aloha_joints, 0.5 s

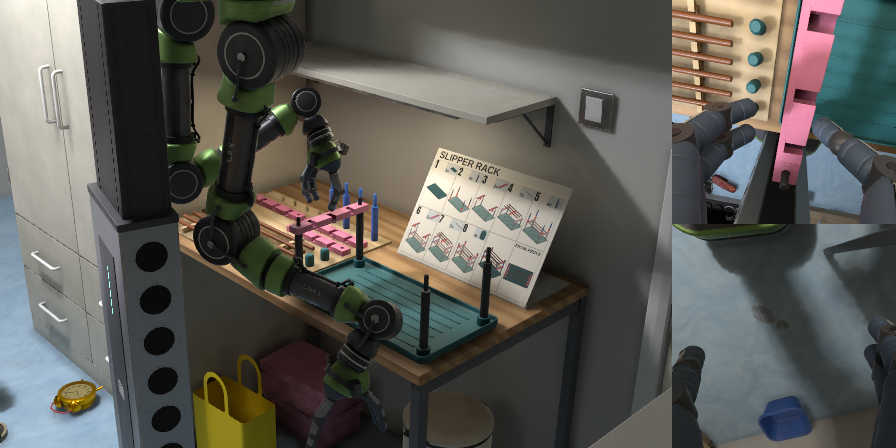R joints 53 -20 97 -31 -102 -52, 153 -407 -21, 0 0 -100, 100 0 0, 126, tips 0 -75 146, 12 74 147, -12 74 147. L joints -5 -11 131 32 -102 125, 377 151 216, -2 9 -100, 32 -94 -9, 45, tips 0 32 146, 12 -30 147, -12 -31 147. Torso joints 739. Base. Camera -502 -1652 1007, 42 82 -39, 89 -45 0
[-0.080, -0.197, 2.294, 0.562, -1.783, 2.181, 0.36, 0.000, 0.032, 0.146, 0.012, -0.030, 0.147, -0.012, -0.031, 0.147, 0.917, -0.345, 1.693, -0.548, -1.783, -0.912, 1.00, 0.000, -0.075, 0.146, 0.012, 0.074, 0.147, -0.012, 0.074, 0.147, 0.739, 0.000, 0.000, 0.000]

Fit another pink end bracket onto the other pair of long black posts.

[0.312, -0.193, 2.214, 0.578, -1.686, 2.136, 0.36, 0.000, 0.032, 0.146, 0.012, -0.031, 0.147, -0.012, -0.031, 0.147, 0.917, -0.345, 1.693, -0.548, -1.784, -0.912, 1.00, 0.000, -0.075, 0.146, 0.012, 0.074, 0.147, -0.012, 0.074, 0.147, 0.739, 0.000, 0.000, 0.000]
